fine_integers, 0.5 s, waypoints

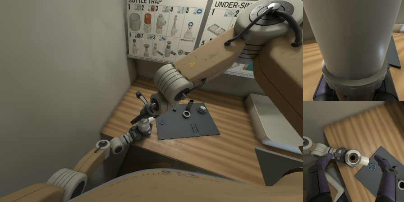R 372 4 198, 39 32 -86, 63 -77 0, 110, tips 0 -63 146, 0 63 147. L 399 -37 26, 50 -86 -7, -86 -50 0, 1, tips 0 14 140, 0 -4 141. Base. Camera 93 -9 638, 63 -8 -77, -12 -99 0
37170,373,19797,-27104,-9673,-7344,10954,0,-6302,14648,0,6312,14723,39883,-3717,2624,16499,-9450,15403,130,0,1358,13996,0,-431,14070,0,0,0

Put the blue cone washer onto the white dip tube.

39452,-6864,23595,-28482,-6852,-6324,7931,0,-5088,14621,0,4316,14537,39877,-3722,2619,16507,-9458,15399,0,0,-617,12918,0,1080,13456,18,-2,1
